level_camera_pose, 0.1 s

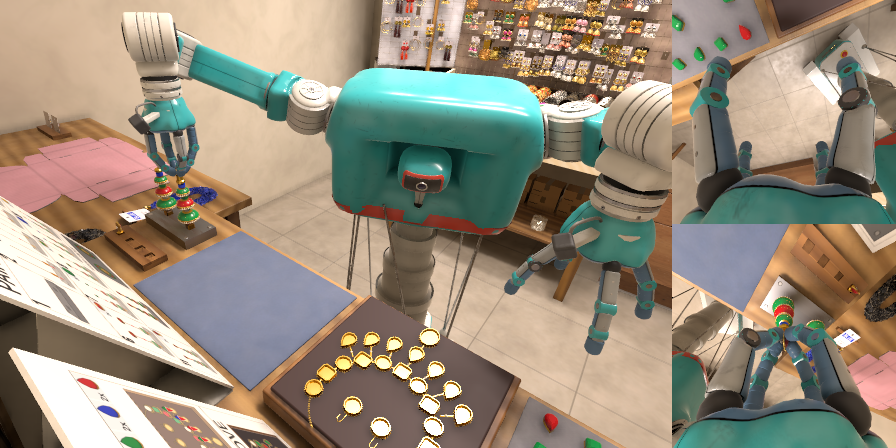R -278 286 637, 0 100 -1, -65 1 76, 7, tips 0 -9 123, 10 0 123, 0 11 123, -9 0 124. L 302 310 343, 0 100 0, -97 0 25, 126, tips 0 73 123, 73 0 123, 0 -73 123, -73 0 123. Base. Camera 431, 2 53 85, 100 -3 0
R431571409500600499435501576007t500500500i500500500m500500500r500500500 L575578336500600500403500525126t500500500i500500500m500500500r500500500 B500500500

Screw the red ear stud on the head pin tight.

R431572409500600499432501573011t500498499i503500499m500503499r497500499
